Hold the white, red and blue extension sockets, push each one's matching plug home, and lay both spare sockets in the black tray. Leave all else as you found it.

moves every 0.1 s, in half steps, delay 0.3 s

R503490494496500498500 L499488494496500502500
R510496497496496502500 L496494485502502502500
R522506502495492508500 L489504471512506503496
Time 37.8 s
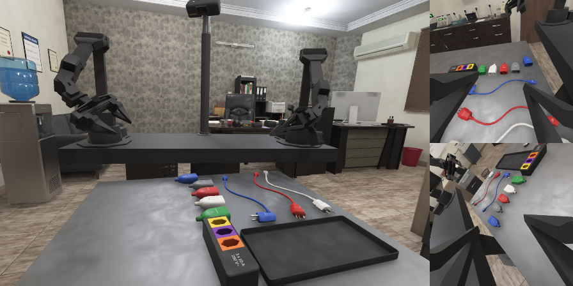C512 R427525401578562500475532409066 L552527413419544460473533591066

R539524512493482513500 L482518446526512503500
R558540522490472521496 L474532423540518500496
R573554530487462527500 L466546406547522493500
R583564535483456530496 L459556397550528485497
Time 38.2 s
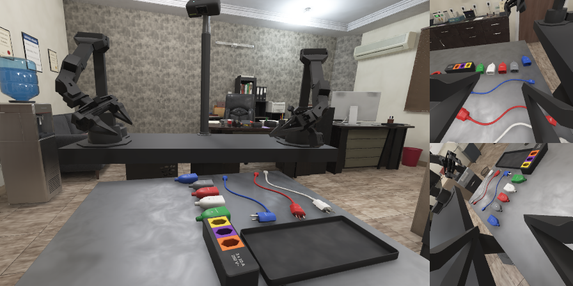C512 R428526402577564502476531408066 L551528411418545464474528593062

R590570538479452530500 L457560393545528473500
R594572540475450527500 L453562392540526462496
R594572538471450525500 L449560392534520449500
R594574538469450523497 L448560386525512440500
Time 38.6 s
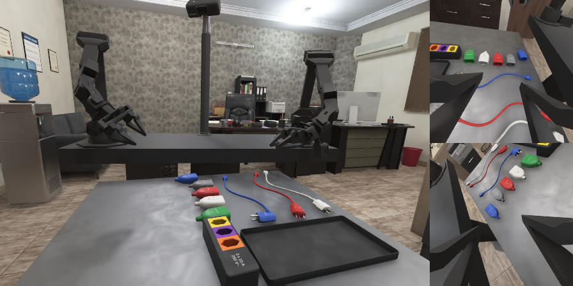C512 R438536408565575512491524403060 L546537398418555487484500599055

R591570536468454521500 L450556386515502435500
R587564534468456517500 L456554389505494434496
R578554527471462511500 L463544399496486441500
R566542519475468507500 L469532412489484451500
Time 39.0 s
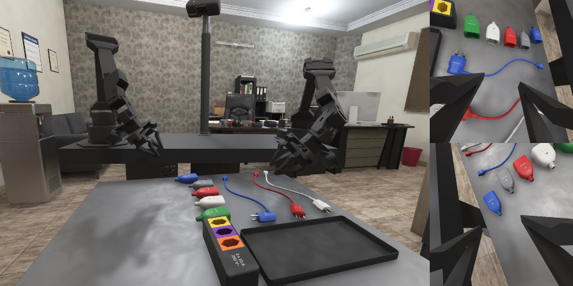C512 R451549415549586517515511402057 L540549382435576508488480597051

R553530512481476504500 L477518431486484462500
R542520507486484500500 L482504448487488474500
R532510501490490499500 L486494460488492483500
R522504498492494499500 L487486470489494491500
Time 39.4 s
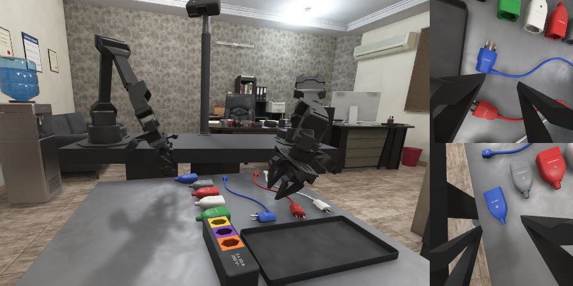C512 R462560421538591514535500406057 L535560368462592506474483595047

R519498496
R517494496494498497500
L489476487494500501500
L489476489
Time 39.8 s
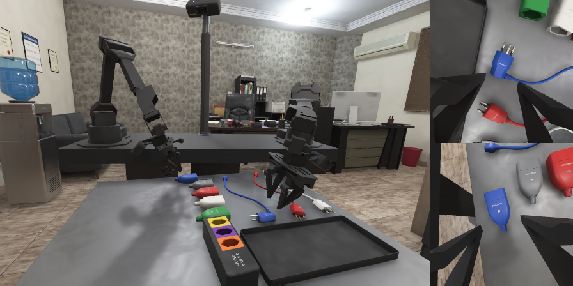C512 R465563422536593513540497409057 L534563363472596502468489594047

hold
R514496498499498494500 L485484492
R520508502 L476500495493500505500
R526522505497496492500 L468514495493500507500
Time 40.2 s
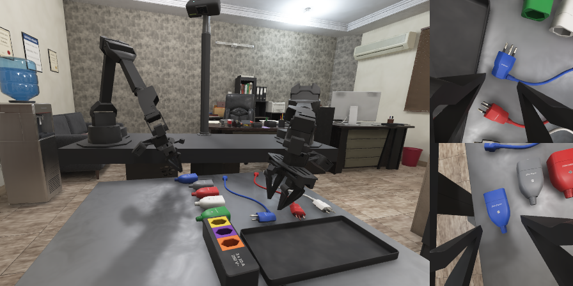C512 R465564422536593512541496409057 L534563363473596501467490594047

R529532507 L466526494493500509500
R531536507 L476532495493500507500
R530534503499498494500 L491528491
R526526499 L501520490496498504500
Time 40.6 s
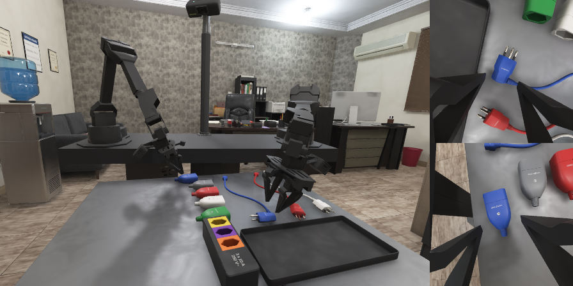C512 R466567423537592512542495409057 L533566362471596499467491594047

R523520494 L503512492
R521512494 L503504492
R519504496 L503498490
hold
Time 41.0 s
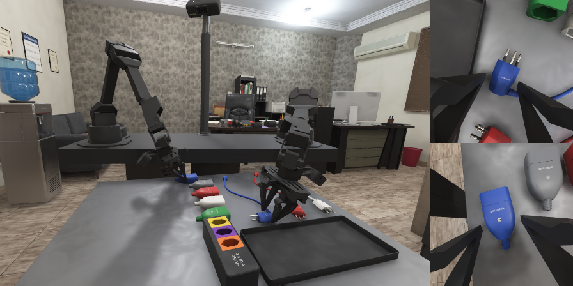C512 R469573425538592513543495410057 L531572362470595498467491594047

L503492490
hold
R515490496496500496460 L503492490496500502460
R515490496496498496460 L503492490496500500460
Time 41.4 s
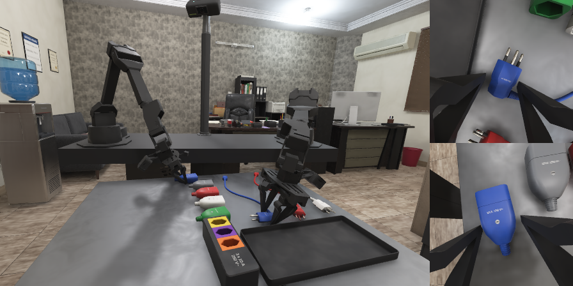C512 R469576425538592513542495410057 L531574362469595498467491594047

R515490496496498498460 L503492492498500500462
R513490495496498498490
R513490495498500498490
R513490495498500496490
hold
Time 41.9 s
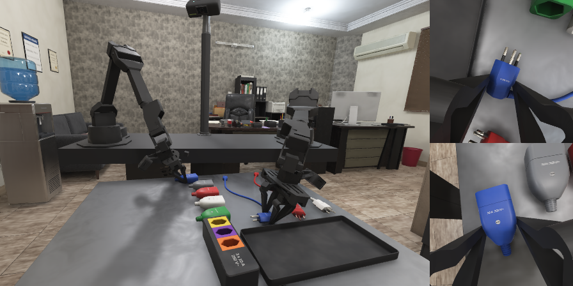C512 R469576425538592512542495410042 L531574362469595498467492594033

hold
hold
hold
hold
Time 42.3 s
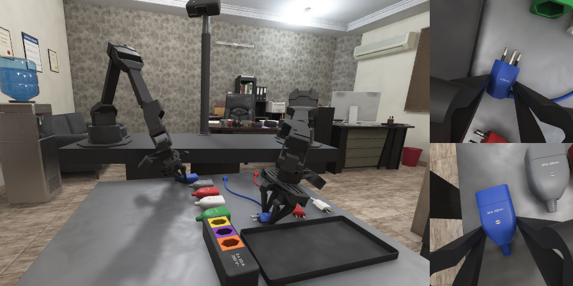C512 R470576425538592513542495410042 L531574362469595498467491594033

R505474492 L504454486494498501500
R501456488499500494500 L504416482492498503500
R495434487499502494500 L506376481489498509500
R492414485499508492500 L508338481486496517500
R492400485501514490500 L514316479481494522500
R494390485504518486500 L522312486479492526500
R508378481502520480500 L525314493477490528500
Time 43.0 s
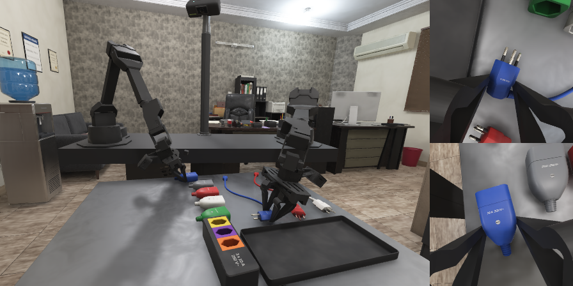C512 R469574425538591514543495410042 L532571363470595499467491594033

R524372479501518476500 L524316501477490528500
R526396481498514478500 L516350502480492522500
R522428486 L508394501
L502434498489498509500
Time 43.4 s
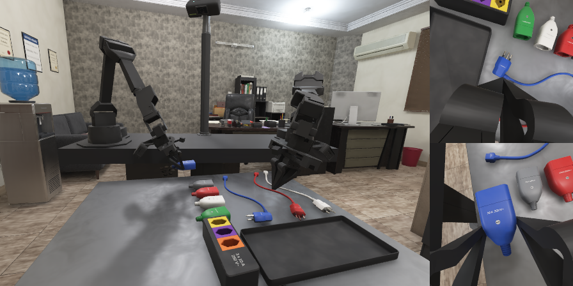C512 R467560423543589513535496407042 L534549362460591492465493593000

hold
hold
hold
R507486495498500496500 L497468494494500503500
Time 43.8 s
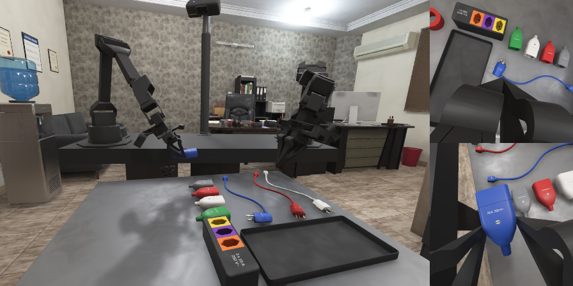C512 R469551422549586511530495405042 L536536363453587486462495592000

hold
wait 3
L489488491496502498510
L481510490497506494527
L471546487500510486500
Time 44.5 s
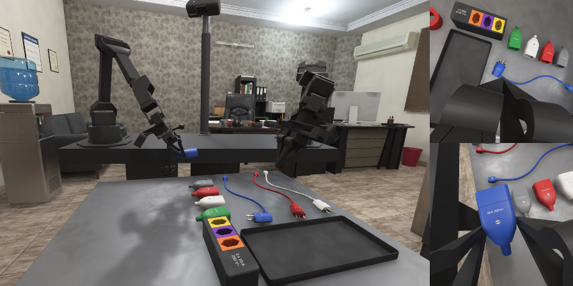C512 R469551423550586511530495405042 L536537363453587486462495592000

L463572490502516480512
L461576490502516478500
L465568490502516480505
L473544487500512486500
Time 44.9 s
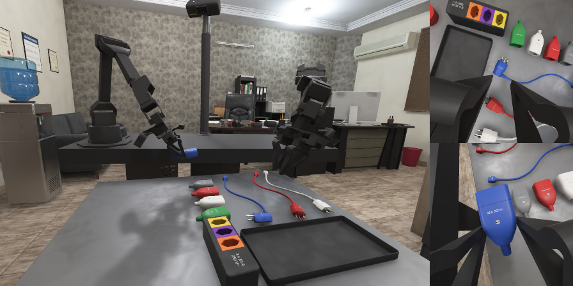C512 R469551423550586511530495405042 L535543362458590488464495593038

L479524486497508490500
L486506484
L488494485494502497500
hold
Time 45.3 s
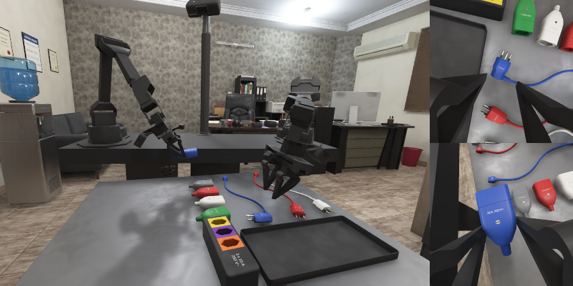C512 R469551423550586511530495405042 L531557362467594495472495596044

L489478489494502501503
hold
hold
hold
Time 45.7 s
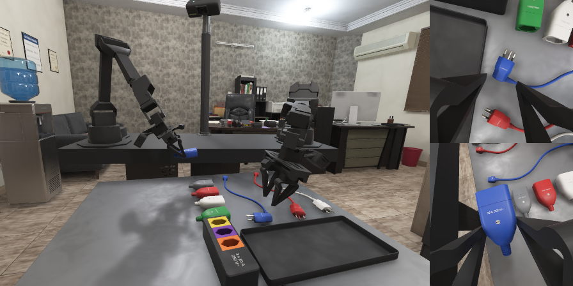C512 R469551423550586511530495405042 L531560361470595496473496596046

hold
L481486492494500503500
L473500491
L469518491
L469528493496502504500
L481534494
L495534493498500502500
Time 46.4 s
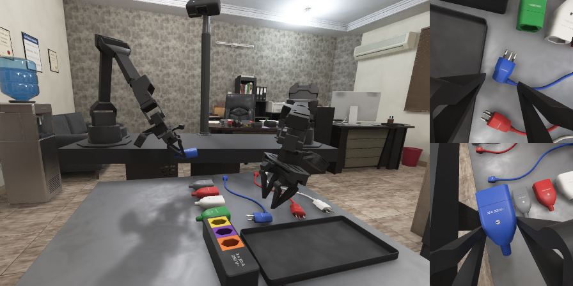C512 R469551423550586511530495405042 L530562361470595495472496596047

L501524490
L505518490
L503506488
L504496486
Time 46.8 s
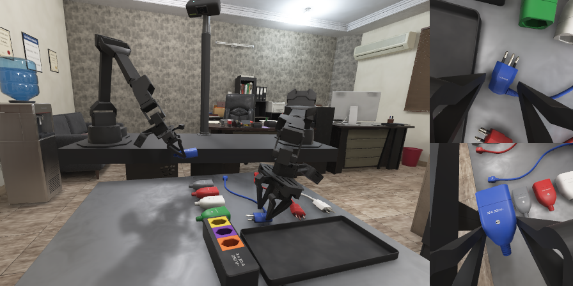C512 R469551423550586511530495405042 L528570361470595496473496596047

L502490486
L502490486496500502460
L502490486496500502460
L501490490496500502465
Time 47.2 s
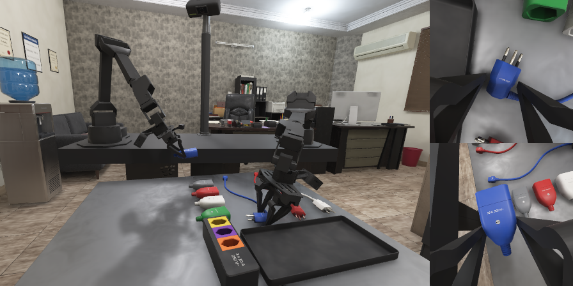C512 R469551423550586511530495405042 L528574362470595497473495596046

hold
L501488490
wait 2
R513470491497502494500 L502450484494500503500
R519456488497504490500 L502410480491498505500
R528440487495504487500 L506372481489498509500
R534424486496506483500 L510338481486496517500
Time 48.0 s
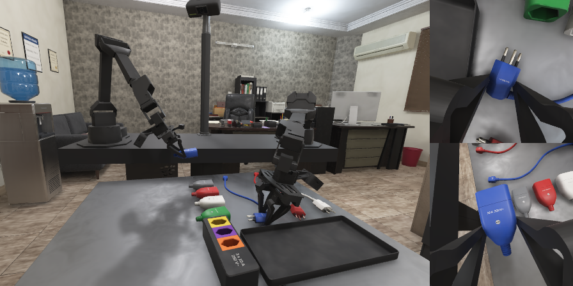C512 R469551423550586511530495405042 L528574361470595496473495596034

R538412484496506481500 L514316481483494522500
R542404486496506479500 L520312486481490526500
R544396487496506477500 L521314492481488528500
R548388487497506475500 L518314502479488530500
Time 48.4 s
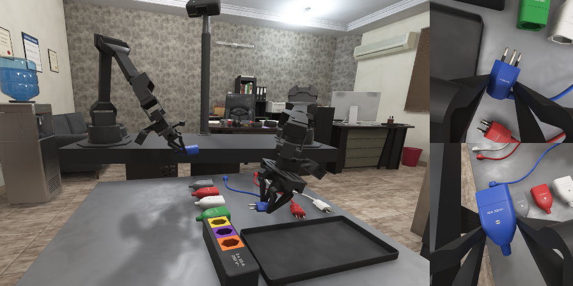C512 R471547422552585511528495404042 L529563361467594495473495596034

R548386487497506475500 L514318518478492532500
R548386487497506475500 L508322535478494532500
R546388487496506477500 L496334560481496530500
R544392487498506478500 L483346581483500528500
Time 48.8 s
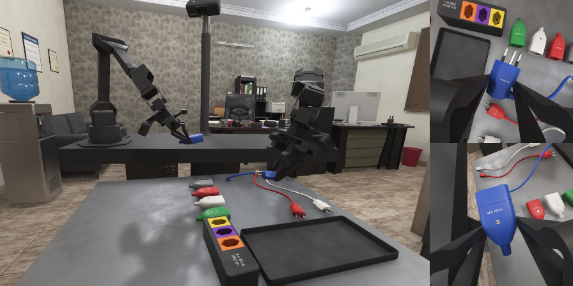C512 R476536421559580509524494403042 L532542362456589488468497595034

R540400488498504480500 L467366599487504527500
R535408490498504480500 L454382612489508525500
R531416493 L446396623491510525500
R527422495496504483500 L446402627489510523500
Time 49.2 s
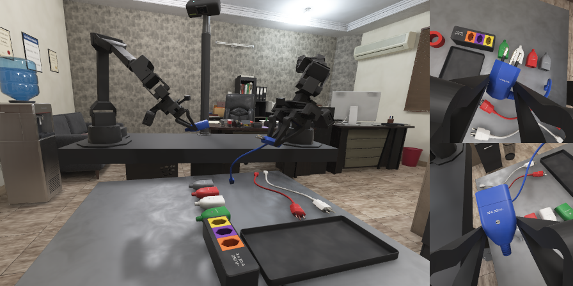C512 R481525419565576508520493402042 L532522371445581481467499594034

R525428495496502485500 L450408623489510523500
R521436496 L455412616489510523500
R519442496495500487500 L461422600490510521500
R516446498 L469430583492508517500
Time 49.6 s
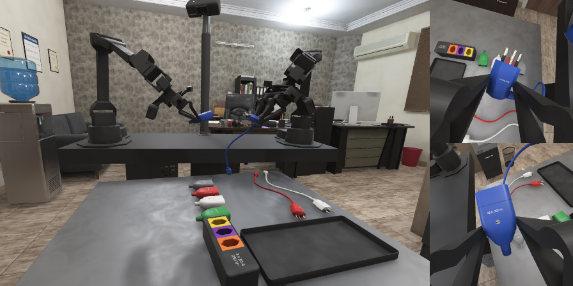C512 R484518418569572508518493402042 L525511389436575483471497596034

R514448498 L475442564492506515500
L481450546
L486458533493504509500
R510456499 L490464521
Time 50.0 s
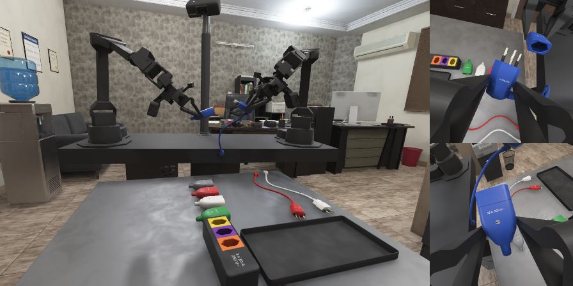C512 R485516418570571507518493402042 L519504404429569484476497597034

L495466513493502507500
L495468510
hold
hold
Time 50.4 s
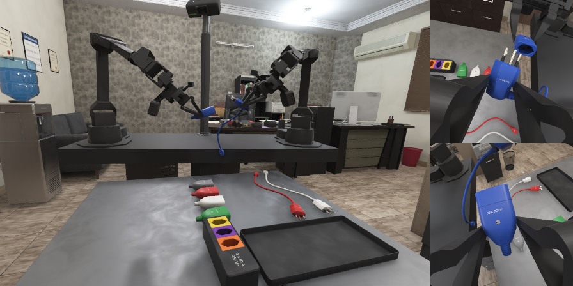C512 R486515417570571508518493402042 L517502408427567485478498597034

R508468497491488489500
R507474493484472484500
R507474493475452475500
R507476491468438464500
R509472493463428452500
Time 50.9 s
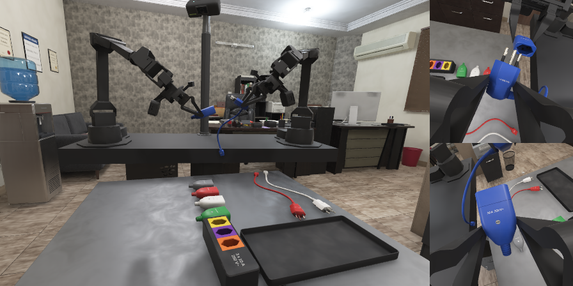C512 R486515418570571508519492402042 L517501408427566485478498597034

R510466497458426439500
R510468501455430431500
R506470503454438423500
R506468503451448416500
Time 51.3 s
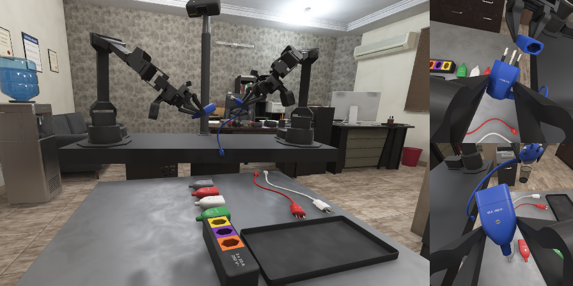C512 R486514418575563521547472417042 L517501408427566485478498597034

R504468502449458410500
R504468500448470406500
R504470500446480404500
R506470503444490403500
